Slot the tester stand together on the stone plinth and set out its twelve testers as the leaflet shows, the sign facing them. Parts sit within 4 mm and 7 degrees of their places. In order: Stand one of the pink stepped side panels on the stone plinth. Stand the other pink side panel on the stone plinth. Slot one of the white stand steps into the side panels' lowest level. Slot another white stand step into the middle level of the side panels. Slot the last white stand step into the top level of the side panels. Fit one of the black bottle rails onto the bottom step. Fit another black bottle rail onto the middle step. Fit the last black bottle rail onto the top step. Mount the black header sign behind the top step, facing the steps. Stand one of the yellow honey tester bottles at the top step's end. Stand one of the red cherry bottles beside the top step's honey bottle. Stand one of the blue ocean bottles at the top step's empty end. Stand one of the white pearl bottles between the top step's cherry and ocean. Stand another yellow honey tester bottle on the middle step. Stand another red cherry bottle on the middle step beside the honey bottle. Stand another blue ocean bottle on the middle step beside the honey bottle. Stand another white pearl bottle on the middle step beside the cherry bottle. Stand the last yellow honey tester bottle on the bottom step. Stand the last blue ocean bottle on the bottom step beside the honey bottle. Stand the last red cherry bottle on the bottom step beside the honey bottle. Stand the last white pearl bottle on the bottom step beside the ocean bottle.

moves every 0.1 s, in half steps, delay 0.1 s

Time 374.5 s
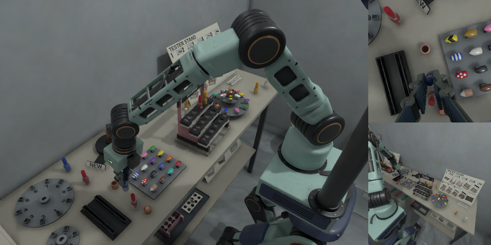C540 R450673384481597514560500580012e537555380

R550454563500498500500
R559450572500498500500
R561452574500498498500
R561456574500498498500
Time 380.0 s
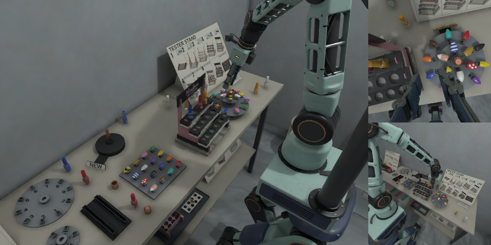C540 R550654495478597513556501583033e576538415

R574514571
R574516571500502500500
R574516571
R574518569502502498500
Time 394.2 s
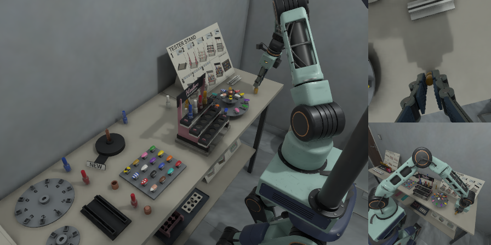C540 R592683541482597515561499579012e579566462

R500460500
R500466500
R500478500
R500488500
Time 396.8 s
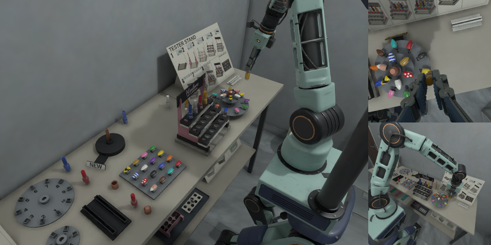C540 R572651522481597514558500581012e572546432

B500525500
B500528500
B500531500
B500534500
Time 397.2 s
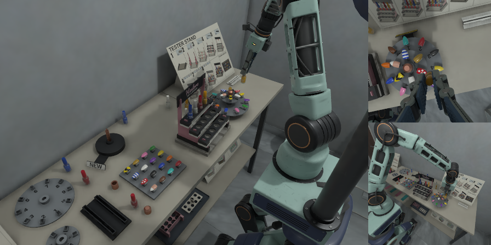C540 R565651513481597514558500581012e565546422

B500536500
B500537500
B501537500
B501536500
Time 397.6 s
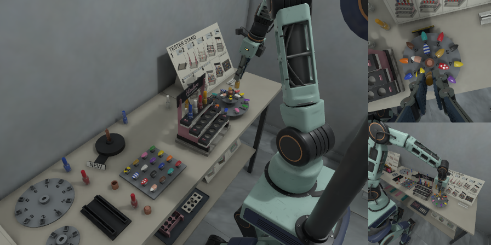C540 R555651500481597514558500581012e555546410

B500534500
B500531500
B500529500
B500525500
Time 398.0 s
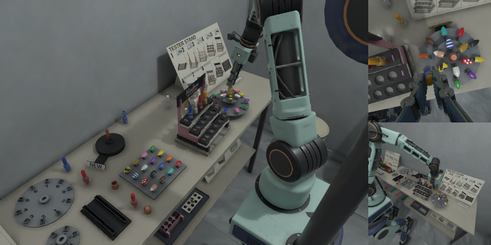C540 R546651488481597514558500581012e546546399

B500521500
B500516500
B500511500
B500506500
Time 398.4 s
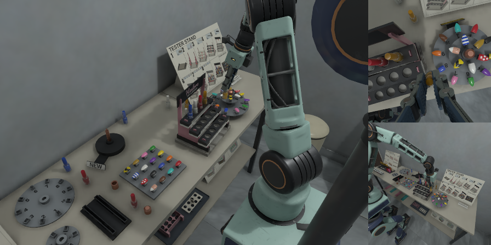C540 R541651482481597514558500581012e542546393

hold
hold
hold
hold
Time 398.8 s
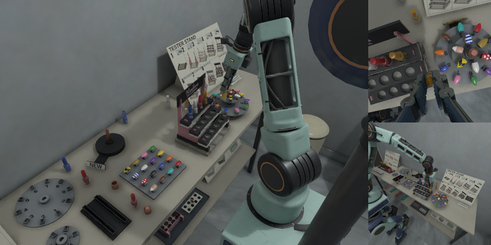C540 R541651481481597514558500581012e541546392

hold
R487504489
R472508475500498500500
R454514459
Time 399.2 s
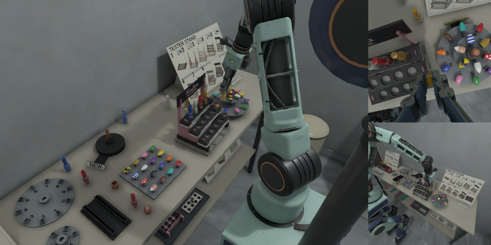C540 R538652479481597514557500582012e541545390

R443520448500496498500
R441520446
R450516453500496500500
R463512466
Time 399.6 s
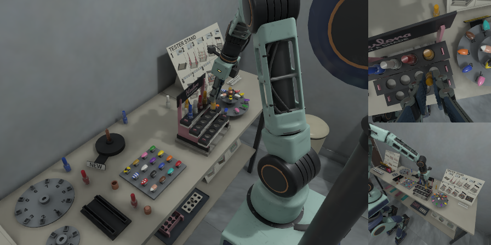C540 R526656468481597514555498583012e540542383

R476508480
R489504491
hold
hold
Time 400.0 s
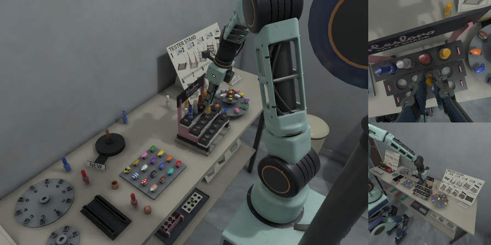C540 R523657465481597514555499583012e540542381

hold
R502506498
R504514496
R504518496
R502518498
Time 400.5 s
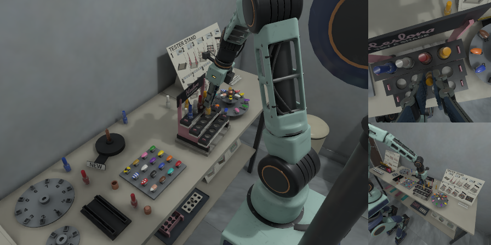C540 R523658465481597514555499583012e540542382

R500518500
R500518502
R500516500
R500514500
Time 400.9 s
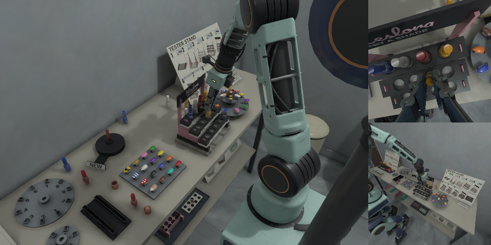C540 R523663465481597514555499583012e539543384

hold
hold
hold
R500504500500500500510
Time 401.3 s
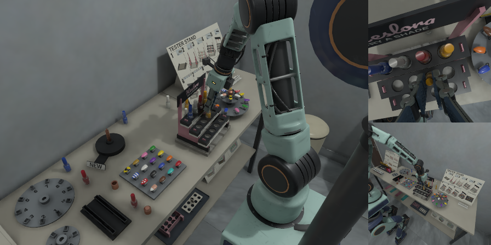C540 R523664465481597514555499584012e538543384

hold
hold
hold
R500496498
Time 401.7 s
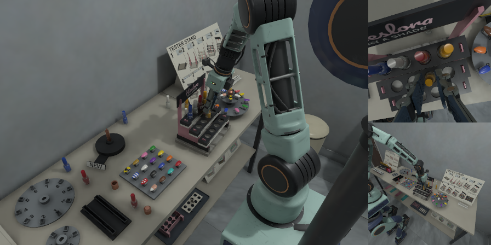C540 R523664465481597514555499584023e538544385

R504480496
R507462493
R506452484
R498454474
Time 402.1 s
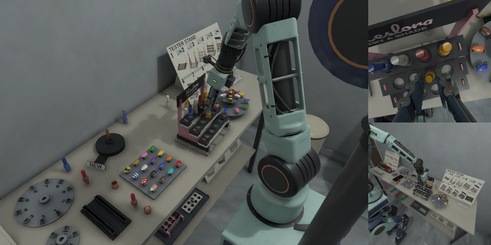C540 R524659463481597514555499583022e541541380

R478474456500502500500
R453498443500504500510
R434510433500506498500
R427512427498508500500
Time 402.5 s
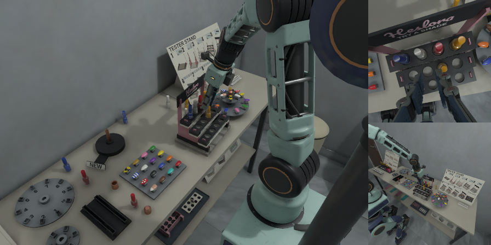C540 R518655453481597515557498582029e545538370

R425512424498508500500
R427514427500508500500
R425514424500508500500
R425514422498508502500
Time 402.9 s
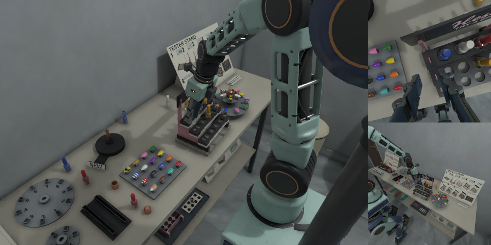C540 R504657439482597516561498579033e546536365

R427514425498506502500
R429516423500508500500
R433516419500508500500
R436520415498508502500
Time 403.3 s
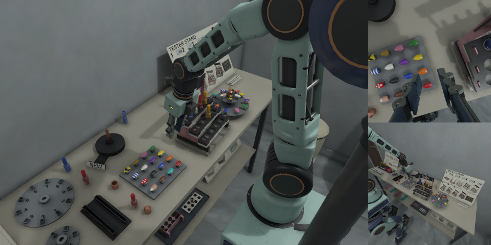C540 R486661420483597517566498575033e544536360

R442522416498510502500
R444524414500510502500
R450526411500510502500e466506473
R453530407498512502500e461508466
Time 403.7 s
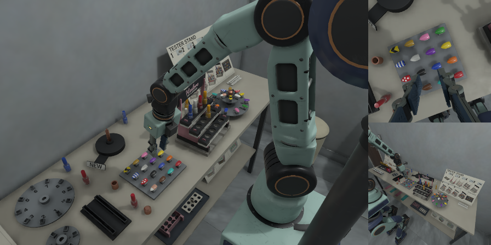C540 R473666401484597518571499571033e537537355

R455530407498512500500
R456530409500510500500
R462526418500508502500
R465522426498508502500
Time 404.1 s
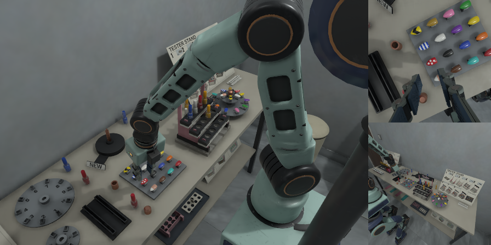C540 R464673381485597519576499565033e528540347

R475516449498506502500
R485512468
R493504485500502500500
hold
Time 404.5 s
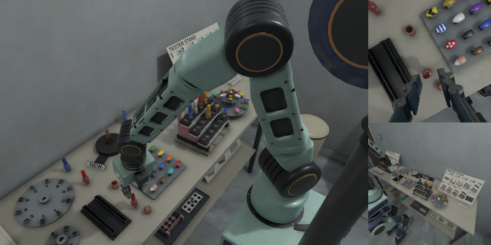C540 R459676371485597520579499562033e525542342

R500500500
hold
R500502500
R496514500498500502500
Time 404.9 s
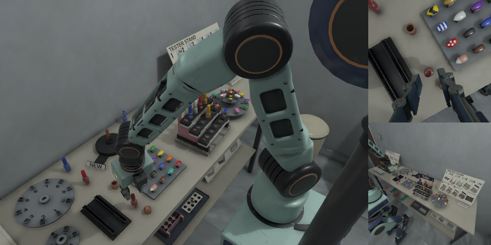C540 R459676371486597520579499561033e524542342

R494526501
R493532505
R493532507
R495528506
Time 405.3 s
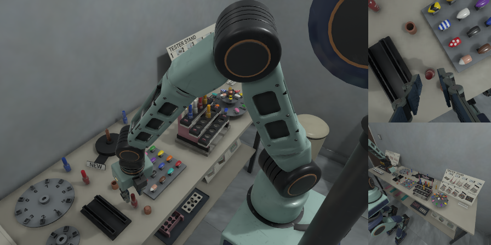C540 R457681372485597519579500561033e519545342

R498518504
R500508502
hold
hold
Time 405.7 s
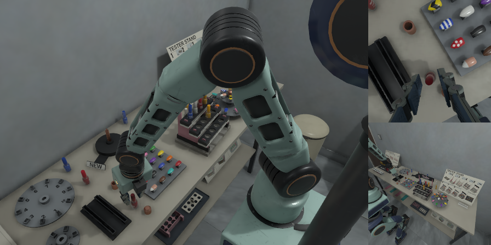C540 R457685372485597519579500561033e516546342

R500500500500500502475
hold
hold
hold
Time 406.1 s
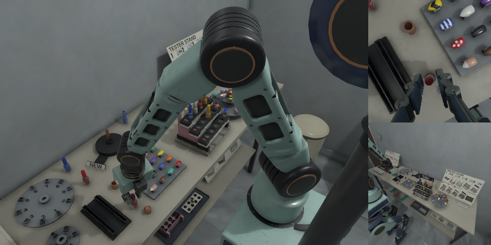C540 R457685372484597519579501561020e516546343

hold
hold
R500498500
R500488500
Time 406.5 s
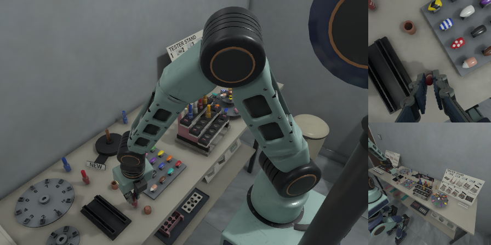C540 R457685372484597519579501561013e517546343

R500476500
R500464500
R498460500
R498466500
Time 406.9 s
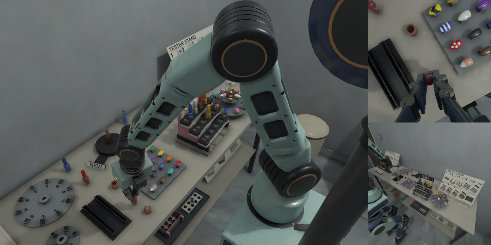C540 R457678372484597519579501561013e522543343

R500476500
R500488500
hold
hold
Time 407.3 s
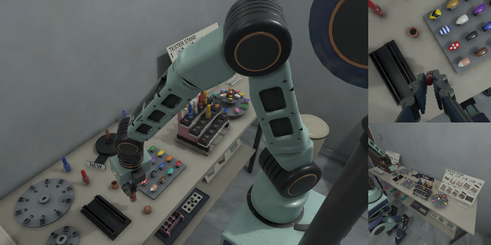C540 R457675372484597519579501561013e525542344

R508494517
R521488536500498500500
R535480558498498500500
R545474573
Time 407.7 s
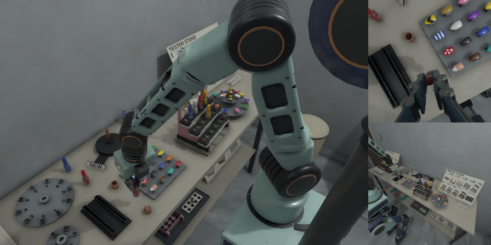C540 R461672379484597518579501562013e528540348

R552470583500498498500
R558472584500496498500
R559474580502494498500
R563474578502492500500
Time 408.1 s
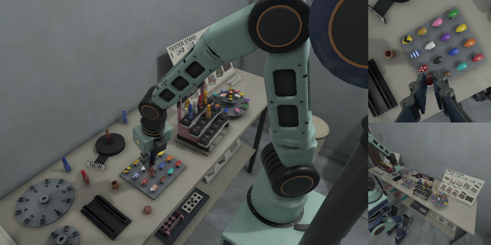C540 R473666398484597518577501564013e539537355

R563476576502492500500
R567478577500492498500
R569478577500490498500
R567480575502490498500
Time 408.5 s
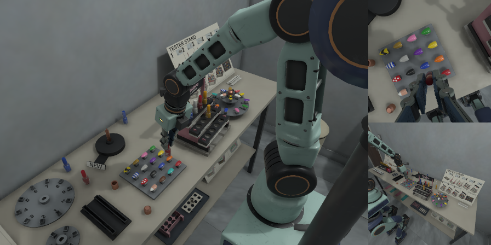C540 R488661415483597516572501569013e548535358

R567480573502492498500
R569480575502492498500
R569480575502490500500
R567482577500490500500
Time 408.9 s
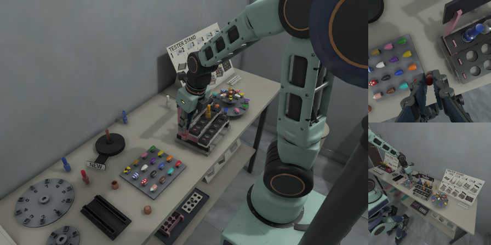C540 R503656431482597516567500574013e552535360

R562490582500488498500
R554500586502486498500
R546506581502484498500
R537510572502484498500
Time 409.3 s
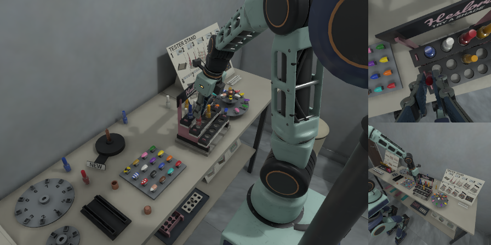C540 R515655449481597514559500580013e544537369

R523510550504488500500e468516537
R513508533502492500500e480512524
R505502515e493506511
Re498500504
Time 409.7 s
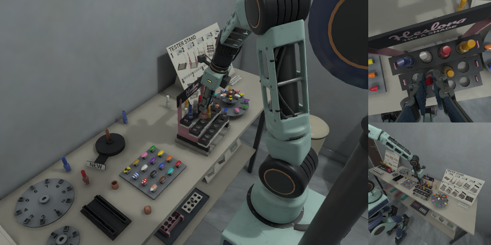C540 R519657457480597513554500584013e539540375

R498500500502500500500
hold
R500500500
hold
R500506498
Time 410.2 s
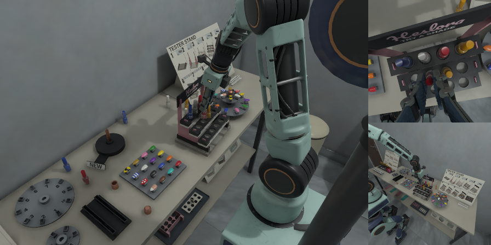C540 R518657457480597514554499584013e539540375

R500514496502500500500
R500518496
R500518498
R500518500
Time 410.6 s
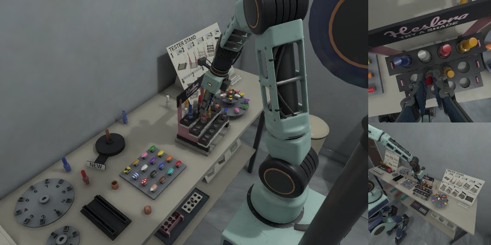C540 R518661456480597515554498584013e539540376

R500518500
R500516500
R500514500
R500508500
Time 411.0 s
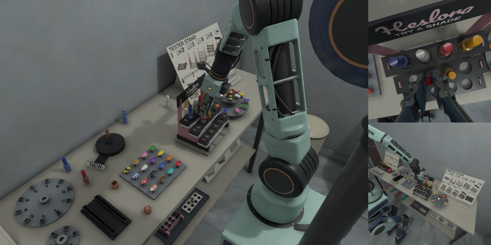C540 R518664456480597515554498584013e537541378

hold
hold
R500504500500500500510
hold
hold
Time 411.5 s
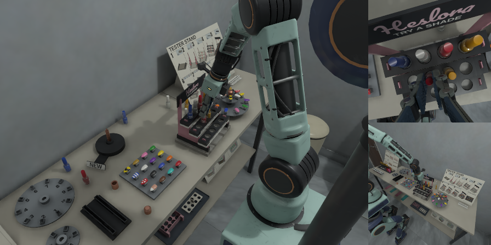C540 R518664456480597515554498584017e537541378

hold
R502488498
R507468495
R503444494
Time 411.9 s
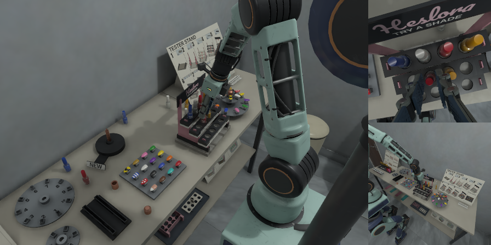C540 R519663456480597515554498584023e539540376

R490424499
R473412505
R459406512
R448412515500500502510
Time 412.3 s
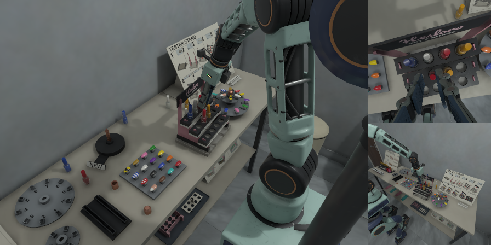C540 R515646456479597516554498584023e544537369

R436424518501502506500
R422454521505504511500
R405490527510508517500
R401526529510508517500
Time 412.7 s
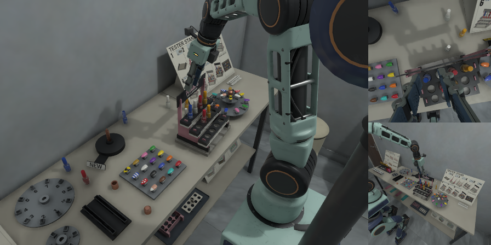C540 R500632460475595519556499583033e542538369

R405548527
R409560525504502504500e428530533
R411564526504502504500
R411564524
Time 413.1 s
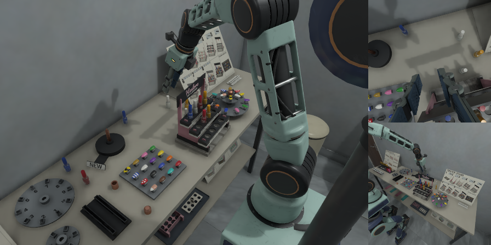C540 R480643466470592523559499581033e528544376

R413564524502502504500
R413566524
R413566524504500504500
R413566524504500504500
